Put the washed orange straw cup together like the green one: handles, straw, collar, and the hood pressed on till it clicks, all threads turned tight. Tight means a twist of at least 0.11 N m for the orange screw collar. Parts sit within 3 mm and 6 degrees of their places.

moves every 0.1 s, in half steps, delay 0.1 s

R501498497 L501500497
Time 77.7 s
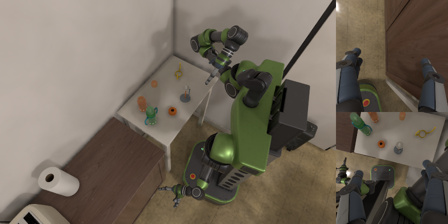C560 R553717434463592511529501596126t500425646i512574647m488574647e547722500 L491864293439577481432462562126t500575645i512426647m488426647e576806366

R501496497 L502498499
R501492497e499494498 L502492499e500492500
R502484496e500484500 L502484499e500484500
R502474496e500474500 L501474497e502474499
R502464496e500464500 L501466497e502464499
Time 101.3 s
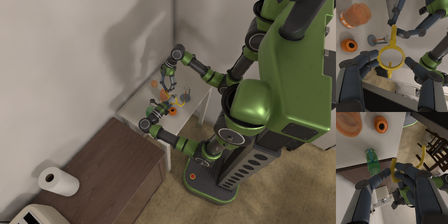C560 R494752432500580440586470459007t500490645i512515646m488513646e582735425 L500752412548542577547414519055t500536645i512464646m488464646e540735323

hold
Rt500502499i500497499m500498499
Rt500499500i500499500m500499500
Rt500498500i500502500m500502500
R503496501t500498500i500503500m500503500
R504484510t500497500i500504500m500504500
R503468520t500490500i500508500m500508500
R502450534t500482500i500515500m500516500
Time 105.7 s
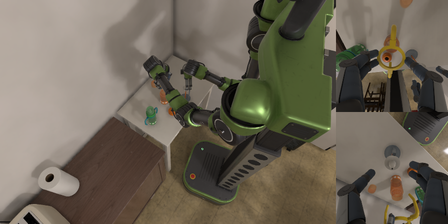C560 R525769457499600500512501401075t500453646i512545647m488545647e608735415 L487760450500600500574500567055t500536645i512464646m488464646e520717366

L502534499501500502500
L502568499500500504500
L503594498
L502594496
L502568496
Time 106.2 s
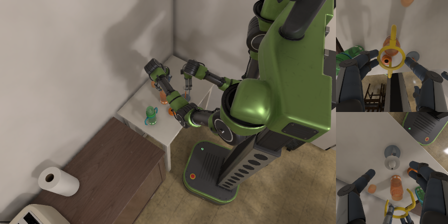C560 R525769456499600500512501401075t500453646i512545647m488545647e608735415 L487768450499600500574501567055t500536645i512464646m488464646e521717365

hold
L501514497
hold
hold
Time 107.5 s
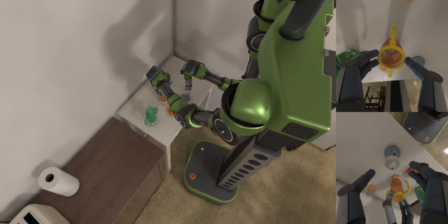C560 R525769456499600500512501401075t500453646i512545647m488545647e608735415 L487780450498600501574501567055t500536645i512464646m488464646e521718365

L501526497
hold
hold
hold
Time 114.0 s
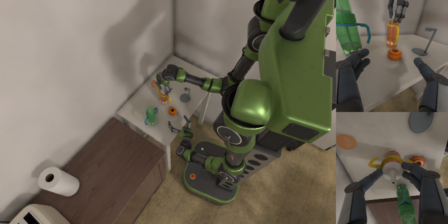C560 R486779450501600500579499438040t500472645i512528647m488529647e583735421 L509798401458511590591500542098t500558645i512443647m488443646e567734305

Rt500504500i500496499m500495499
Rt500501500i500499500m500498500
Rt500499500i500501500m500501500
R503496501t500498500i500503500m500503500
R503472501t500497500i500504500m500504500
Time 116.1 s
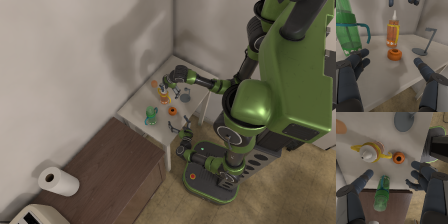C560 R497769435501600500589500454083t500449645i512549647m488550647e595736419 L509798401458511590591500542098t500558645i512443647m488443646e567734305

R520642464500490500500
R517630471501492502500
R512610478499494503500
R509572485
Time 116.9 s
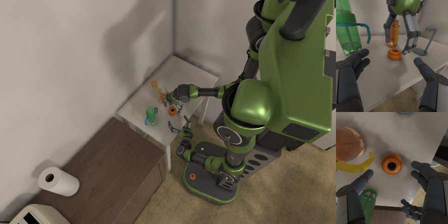C560 R501799427500600500592500461083t500449645i512549647m488550647e603736419 L509798401458512590591500542098t500558645i512443647m488443646e567734305

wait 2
R500514500t500505500i500495500m500496500
R499528498
R499540498503500501500t500505500m500496500
R499542498t500505500i500495500m500496500
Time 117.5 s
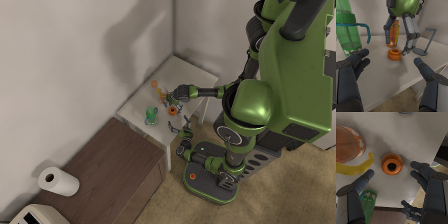C560 R501801427500600499592500461078t500452645i512546647m488548647e603736419 L509798401458511590591500542098t500558645i512443647m488443646e567734305

R502536499t500505500i500495500m500496500
R502528499t500505500i500495500m500496500
R502518499t500505500i500495500m500495500
Rt500505500i500495500m500495500
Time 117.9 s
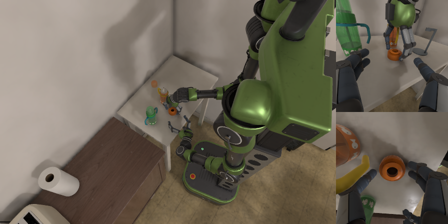C560 R501807427500600501592500461067t500458645i512541647m488544647e602736419 L509798401458512590591500542098t500558645i512443647m488443646e567734305

Rt500505500i500495500m500495500
Rt500505500i500495500m500495500
Rt500505500i500495500m500495500
Rt500501500i500499500m500495500
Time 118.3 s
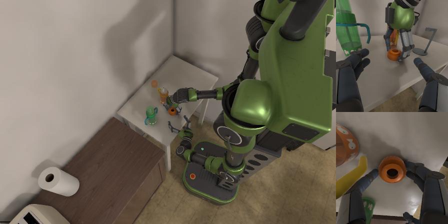C560 R501808427500600501592500461057t500463645i512536647m488538647e602736419 L509798401458512590591500542098t500558645i512443647m488443646e567734305

Rt500499500m500495500
R502496499t500501500i500499500m500499500
R502486499t500507499i500496499m500497499
R502472499t500512498i500492499m500495499
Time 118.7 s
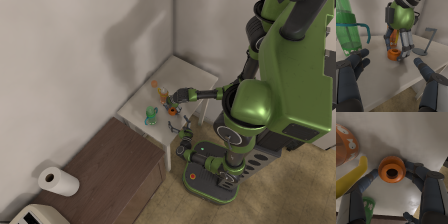C560 R501808427500600501592500461055t500463646i512536647m488535647e602736419 L509798401458512590591500542098t500558645i512443647m488443646e567734305

R502450496500502500500t500513497i500491498m500492498
R503430493501504502500t500511498
R503402489501512506500t500511498i500490498m500491498
R503382482503518508500
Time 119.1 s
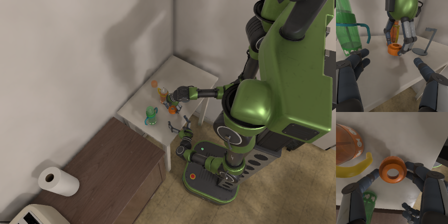C560 R501800426499600501591501459052t500466645i512535646m488535646e603736419 L509799401458511590591500542098t500558645i512443647m488443646e567734305

R503364479503524512500
R502356477503524512500 L500498504
R499350484504522514500 L498496523500494500500
R496352490506520513500 L493496546500488500500
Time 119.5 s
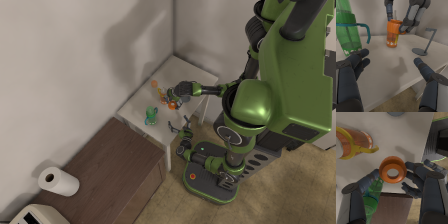C560 R501780423493600503586507449052t500466645i512535646m488535646e605735420 L509798402458511590591500542098t500558645i512443647m488443646e567734305

R492362503506514513500 L488494576498478501500
R488378512506508513500 L484492599498472501500
R485406526504500510500 L482492615498468501500
R480438540503496505500 L484492618499468498500
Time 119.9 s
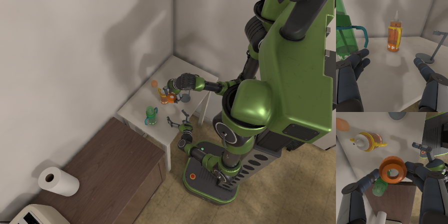C560 R499759424486599506581515443052t500466645i512535646m488535646e602736420 L506797413448511585585500552098t500558645i512443647m488443646e562735305

R470474566502492499500 L486494607499470498500
R460504588497490492500 L492496590499476498500
R450528606493496485500 L496498559497484499500
R448540610490506480500 L498498532
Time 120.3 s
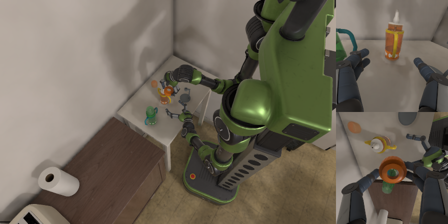C560 R493755436488599505584513447052t500466645i512535646m488535646e594736419 L503797430434512575575500566098t500558645i512443647m488443646e552736315

R455540594492514479500
R468536569493518481500
R480530540495514489500
R492526521499510494500
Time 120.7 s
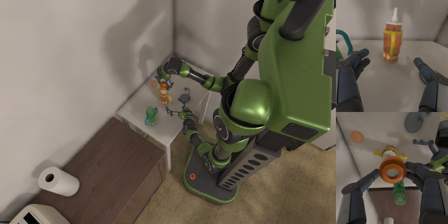C560 R487761448498600501581502441052t500466645i512535646m488535646e583735421 L503797432433513574574501567098t500558645i512443647m488443646e552736316

R498518508
hold
hold
hold
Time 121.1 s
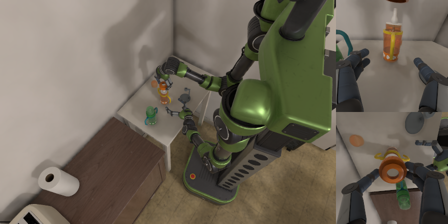C560 R487764450500600501579500439052t500466645i512535646m488535646e581735422 L503796432434512574574501567098t500558645i512443647m488443646e552736316

hold
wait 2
R502504499t500517496i500485497m500486498 L490504511t500494500i500505500m500506500
R502512499t500523493i500480496m500481496 L478508525
R502520499t500524493 L464514541502500499500i500505500
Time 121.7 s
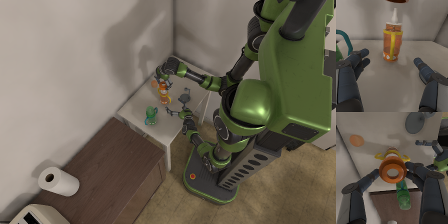C560 R486764450500600501579501439052t500466645i512535646m488535646e581735422 L503797432434513574574501567097t500557645i512443647m488444646e551736316

R502526499497500499500i500479496m500481496 L453516550t500494500i500505500m500506500
R502528499m500480496 L451516554t500494500i500505500m500506500
R503530498 L451514554i500505500
R503526498 L456510551t500495500i500505500m500506500
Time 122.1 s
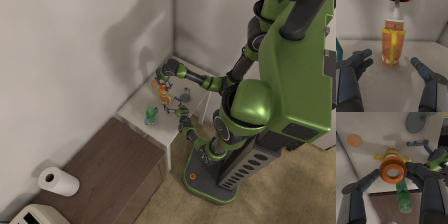C560 R486768450500600500579500439050t500467645i512535646m488535646e581735422 L496799439434512574574500567082t500550645i512450647m488451646e547736327

R503522498 L462508542t500495500i500505500m500505500
L471504532t500495500i500505500m500505500
R502506499 L480502524t500495500i500505500m500505500
L488500515t500495500i500505500m500505500
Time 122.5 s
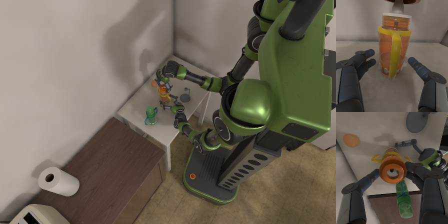C560 R486772450500600500579500439050t500467645i512535647m488535646e583735421 L490801446434512574574500567071t500544645i512455646m488457646e541733338

R502500499 Lt500495500i500505500m500505500
Lt500495500i500505500m500505500
Lt500495500i500505500m500505500
Lt500500501i500505500m500500501
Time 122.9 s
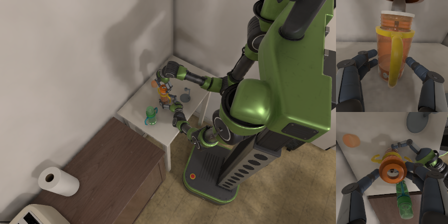C560 R486772450500600500579500439050t500467645i512535647m488535646e583735421 L488801448434512574574500567060t500539645i512461646m488462646e539732341

Lt500501500i500501500
Lt500491498i500506499m500507499
Lt500480495i500512498m500515497
Lt500473493i500518497m500520496
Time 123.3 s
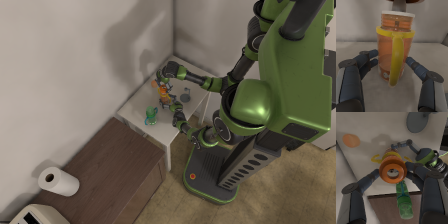C560 R487772450500600500579500439050t500467645i512535647m488535646e583735421 L488801448434512574574500567059t500538646i512463647m488463647e539732342

Lt500475494i500519497
Li500520496m500520496
Lm500521496
Lt500476494
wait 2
R502506496507500507500
R503514493515500512500
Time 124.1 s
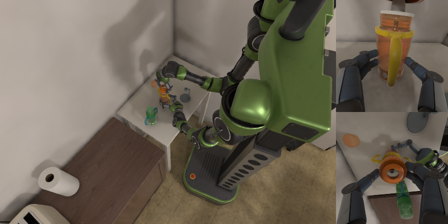C560 R486772450500600500579500439050t500467645i512535647m488535646e583735421 L488801448434512574574500567055t500536645i512463646m488464647e539732341

R506520491520500518500
R508518490522500520500
R506514494517500516500
R502508499
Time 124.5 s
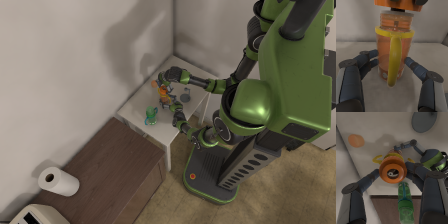C560 R487775449491599509578513439050t500467645i512535647m488535646e589736420 L488801448434512574574500567055t500536645i512463646m488464647e539732341

R496506505500500500500
R491506508491500494500
R493506507484500486500
R494506506480500482500
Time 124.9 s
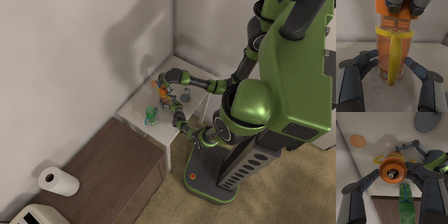C560 R486776450491599510578513439050t500467645i512535647m488535646e590736420 L488801448434512574574500567055t500536645i512463646m488464647e539732342

R498508501483500484500
R502510499488500488500
R502510496
R503508498
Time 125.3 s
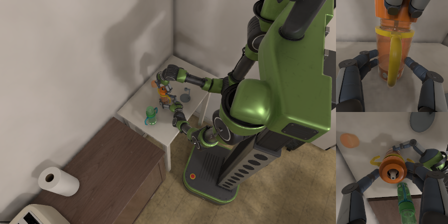C560 R486778450499600501579501438050t500467645i512535647m488535646e584736421 L488801448434512574574500567055t500536645i512463646m488464647e539732342

hold
hold
hold
hold
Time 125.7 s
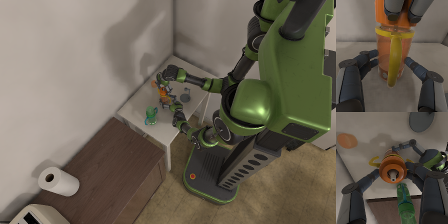C560 R486779450500600500579500438050t500467645i512535647m488535646e584735421 L488801448434512574574500567055t500536645i512463646m488464647e539732341

R509484495500502507500 L501486494501502506500
R517470489502506515500 L504472491502504515500
R528458485502510527500 L503460486502510527500
R536456482503514536500 L504458483502512534500
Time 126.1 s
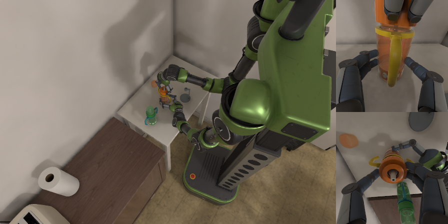C560 R487777449496600501578504437050t500467645i512535647m488535646e586736421 L488799448434509575575503566055t500536645i512463646m488464647e540733340

R540462480502514541500 L503462482504516540500
R540472480503516543500 L501468483503516543500
R540478480503516543500 L499474484504516545500
R538484481503516543500 L500476486503516543500
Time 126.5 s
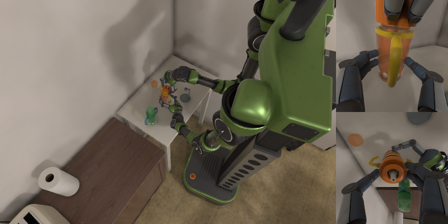C560 R492771447475597503570520431050t500467645i512535647m488535646e600736418 L488793446440495580578518560055t500536645i512463646m488464647e540734336

R538486481502516546500 L499476487503516543500
R537486480502516546500 L499476487503516543500
R537488477502516546500 L499474487504516545500
R535490476503516543500 L500474486503516543500
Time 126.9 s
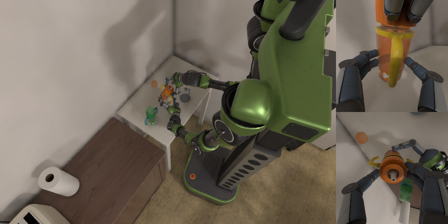C560 R497769444453588508556536426050t500467645i512535647m488535646e617733416 L488789444450481585576536553055t500536645i512463646m488464647e538733336

R530492479503514538500 L499476487503514538500
R523494481499514533500 L498480489503512531500
R516496488484528527500 L500486493501508521500
R509496492463548520500
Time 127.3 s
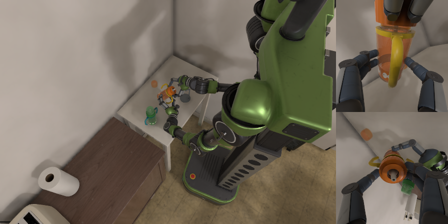C560 R502767441438577513542547422050t500467645i512535647m488535646e629729418 L488785442462471588571551548055t500536645i512464646m488464647e536733336

R503498498441574518500 L501496497500502504500
R502498499422592518500
R501500497412602517500
R501500497406606518500
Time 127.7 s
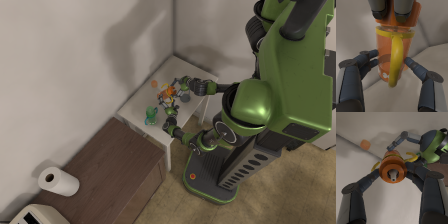C560 R502767441435574513504521402050t500467645i512535647m488535646e627730421 L488785442464470588570553547055t500536645i512463646m488464647e536733336

R501500497406608518500
R502498496406610518500
R502498496403610518500
R501498497403608518500
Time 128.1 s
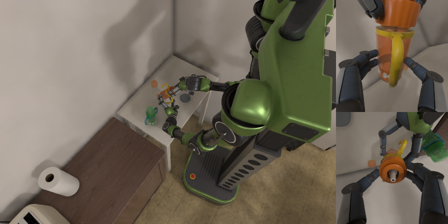C560 R502768441434574514450471418050t500467645i512535647m488534646e616733419 L488785442464470588571553547055t500536645i512463646m488464647e536733336

R501498497403608518500
R499498498404608519500
R501498497404608519500
R501498497404608519500
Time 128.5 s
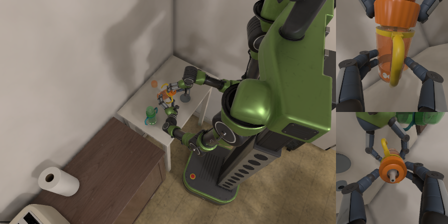C560 R502768441435575513424437483050t500467645i512535647m488534646e608735417 L488785442464470588571553547055t500536645i512463646m488464647e536733336

R501498497404608519500
R499498498404608519500
R499498498404608519500
R499498498404608519500
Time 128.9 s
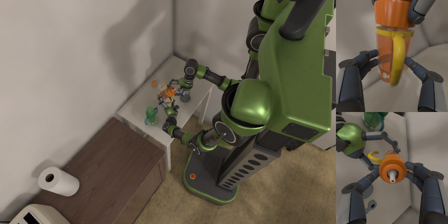C560 R502768441435575513443440557050t500467645i512535647m488534646e607735415 L488785442464470588571553547055t500536645i512463646m488464647e536733336

R501498497405608521500
R501498497405608521500
R502498499405610521500
R502498499405610521500
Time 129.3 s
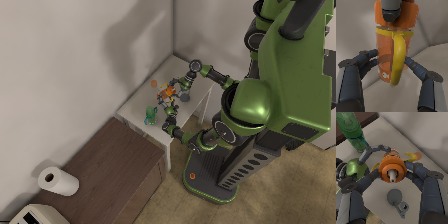C560 R502768441435575513495479598050t500467645i512535647m488534646e611734410 L488785442464470588571553547055t500536645i512463646m488464647e536733336

R502498499405608521500
R502498499405608521500
R502500499405608521500
R502500499408608522500
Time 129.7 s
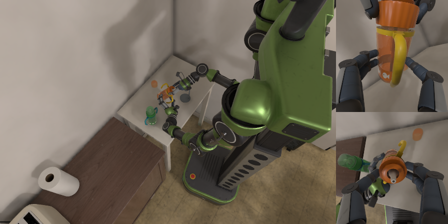C560 R501768441435575513550530581050t500467645i512535647m488534646e619731404 L488785442464470588571553547055t500536645i512463646m488464647e536733336

R502500499414600520500
R503500501422592518500
R501498502434578515500
R501498502456552513500
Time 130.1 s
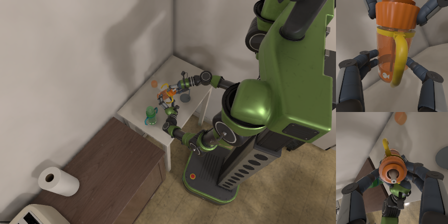C560 R501768441435575513576561524050t500467645i512535647m488534647e629728403 L488785442464470588570553547055t500536645i512464646m488464647e536733336

R500496500
hold
R501498497498504501500
hold
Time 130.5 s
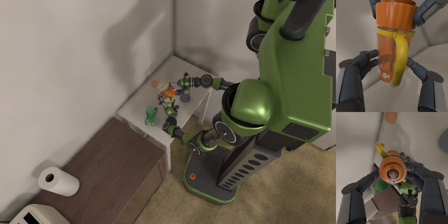C560 R501768441434574513575566502050t500467645i512535647m488534646e632727406 L488785442464470588570553547055t500536645i512464646m488464647e536733336

Rt500522494i500479494
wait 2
Rt500515497i500486497m500487498
Rt500504500i500497500m500497500
Rt500499500i500501500m500501500
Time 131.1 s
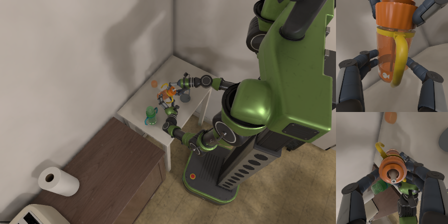C560 R501768441435575513575566501051t500466645i512535646m488535647e632727406 L488785442464470588570553547055t500536645i512464646m488464647e536733336

R502498499503496501500t500498500i500502500m500502500
R502500499518480496500t500497500i500503500m500503500
R502500499538456493500t500495500i500505500m500505500
R501498497563430487500t500494500i500504500m500505500
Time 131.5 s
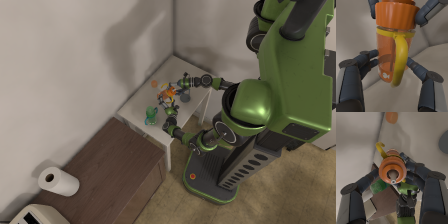C560 R501768441435575513576565508057t500463645i512537646m488537647e632727406 L488785442464470588570553547055t500536645i512464646m488464647e536733336

R501496497578410485500m500503500
R501496497588398483500t500498500
R502498499592392481500
R503498498593390480500
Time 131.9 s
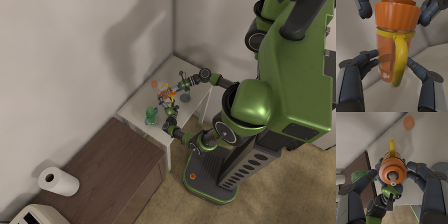C560 R501768441434574514563544564065t500458645i512541646m488541647e625729402 L488785442464470588570553547055t500536645i512464646m488464647e536733336

R503500498595390479500
R504500500594392477500
R504500500594392477500
R504500500594392477500
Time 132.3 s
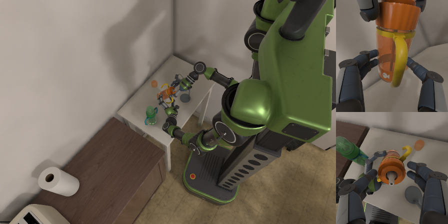C560 R501768441434574514515495599065t500458645i512541646m488541647e616733406 L488785442464470588570553547055t500536645i512464646m488464647e536733336

R503498498594392477500
R502498499592392478500
R501498497592392478500
R502498499594392477500
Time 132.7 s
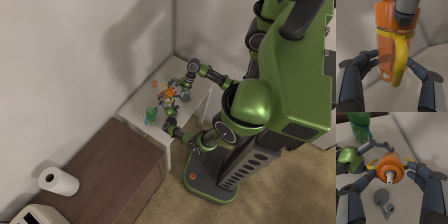C560 R502768441434574513458450576065t500458645i512541646m488541647e609735412 L488785442464470588570553547055t500536645i512464646m488464647e536733336

R501498497595392479500
R502498499595392479500
R502498499595392479500
R502498499595392479500
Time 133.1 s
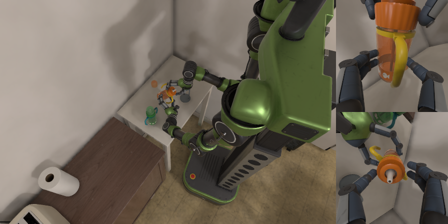C560 R501768441435575513426433509065t500458645i512541646m488541647e606735416 L488785442464470588570553547055t500536645i512464646m488464647e536733336

R503498498595394479500
R503498498596394481500
R504498500596392481500
R503498501596392481500
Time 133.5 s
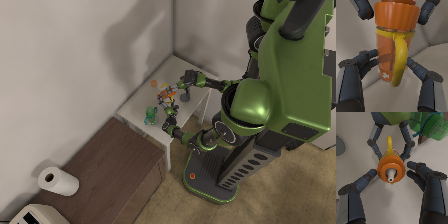C560 R501768441435575513436455437065t500458645i512541646m488541647e610735418 L488785442464470588570553547055t500536645i512464646m488464647e536733336

R503498501596392481500
R502498499596392481500
R501498497592398481500 L502498499
R502498496567424487500
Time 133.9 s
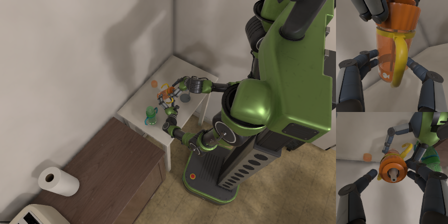C560 R501768441435575513485504401065t500458645i512541646m488541647e619733420 L488785442464470588570553547055t500536645i512464646m488464647e536733336

R502498496541456494500
hold
hold
hold
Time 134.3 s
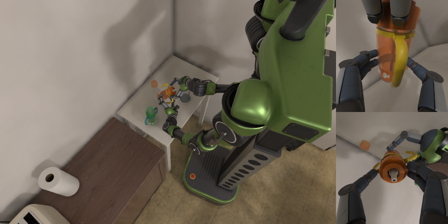C560 R501768441435575514511527404065t500458645i512541646m488541647e626731421 L488785442464470588570553547055t500536645i512464646m488464647e536733336

hold
Rt500505500i500496500m500496500
Ri500495500m500495500
Rt500505500i500495500m500495500
Rt500505500i500495500m500495500
